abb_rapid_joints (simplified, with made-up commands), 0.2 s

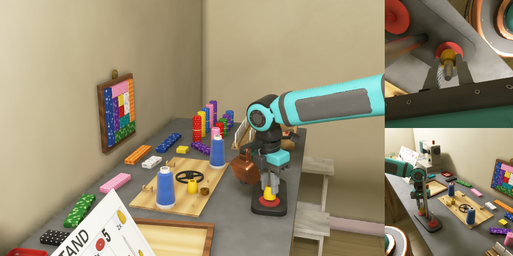R joints 10 -18 127 -7 73 -80, 436 -97 64, -4 -12 -99, -95 31 0, 26. Base. Camera 30 867 572, 54 -78 -31, -82 -57 0
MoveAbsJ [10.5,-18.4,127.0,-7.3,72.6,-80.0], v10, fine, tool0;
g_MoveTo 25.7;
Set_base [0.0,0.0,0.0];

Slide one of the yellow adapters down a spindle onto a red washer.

MoveAbsJ [10.4,-18.2,127.7,-7.4,71.7,-79.9], v40, fine, tool0;
g_MoveTo 19.0;
Set_base [-0.1,0.0,0.0];
